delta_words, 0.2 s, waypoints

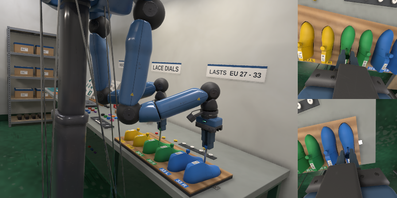R 269 285 779, 12 99 8, 59 -1 -81, 16. L 94 295 1007, 12 99 7, 59 -2 -81, 16. Base. Camera 436, 1 15 99, 100 -9 0

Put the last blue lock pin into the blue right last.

R down 6 close 16 L down 6 tipaway 0 close 16 B500500500
